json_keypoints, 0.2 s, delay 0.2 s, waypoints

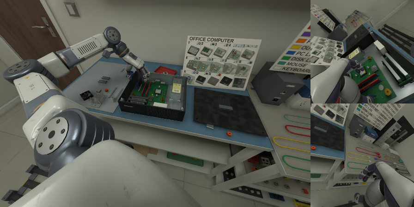R 423 -268 187, 0 0 -100, 100 0 0, 37, tips 15 20 124, 24 73 125, 6 73 125, -10 40 66, -22 39 60. L 405 494 131, 1 0 -100, -56 83 0, 72, tips 15 -4 124, 23 -90 126, 6 -91 125, -10 -40 66, -21 -39 60. Base. Head 45 48. Camera 105 56 507, 47 48 -74, 71 -70 0
{"right": {"points": [422.9, -268.0, 306.6, 393.9, -268.0, 186.7, 451.2, -268.0, 186.5], "thumb": [14.5, 20.4, 124.0], "index": [23.9, 72.6, 125.2], "middle": [6.4, 72.9, 125.1], "ring": [-9.9, 40.0, 66.0], "little": [-21.6, 39.0, 59.6]}, "left": {"points": [404.1, 494.3, 251.1, 378.9, 532.4, 130.9, 430.9, 456.2, 131.2], "thumb": [15.1, -3.7, 124.4], "index": [23.5, -90.3, 125.7], "middle": [6.5, -91.5, 125.5], "ring": [-9.9, -40.0, 66.0], "little": [-21.2, -39.0, 59.6]}, "base": [0.0, 0.0, 0.000], "head": [0.790, 0.837]}

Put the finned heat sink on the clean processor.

{"right": {"points": [421.9, -268.4, 306.3, 393.4, -269.2, 186.3, 450.8, -268.5, 186.4], "thumb": [14.6, 20.3, 124.0], "index": [23.7, 72.8, 125.0], "middle": [6.4, 73.1, 125.2], "ring": [-10.0, 40.2, 65.5], "little": [-21.3, 39.1, 59.3]}, "left": {"points": [352.4, 529.3, 252.1, 327.8, 566.4, 132.1, 376.9, 492.5, 132.0], "thumb": [15.1, -3.8, 124.2], "index": [23.5, -91.3, 125.7], "middle": [6.5, -89.9, 125.5], "ring": [-9.9, -41.0, 66.0], "little": [-20.9, -38.9, 59.7]}, "base": [-0.2, 0.0, 0.000], "head": [0.787, 0.837]}
